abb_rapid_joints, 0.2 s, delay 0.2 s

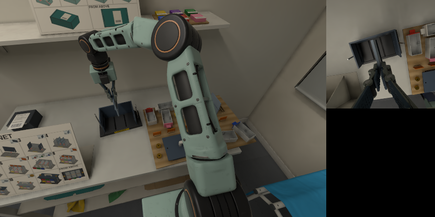R joints 1 47 48 75 -36 72 42, 566 258 251, 4 0 -100, 10 -99 1, 5. Torso joints 424. Base. Head -12 47. Camera -3 118 739, 66 -14 -73, -21 -98 0
MoveAbsJ [1.3,47.1,48.1,74.7,-36.4,71.6,41.9], vmax, fine, tool0;
g_MoveTo 4.8;
Set_torso [423.7];
Set_base [0.0,0.0,0.0];
Set_head [-12.1,47.2];

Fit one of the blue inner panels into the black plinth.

MoveAbsJ [-5.0,54.5,44.8,73.2,-40.0,65.8,46.1], vmax, fine, tool0;
g_MoveTo 0.0;
Set_torso [424.7];
Set_base [0.1,-0.1,0.0];
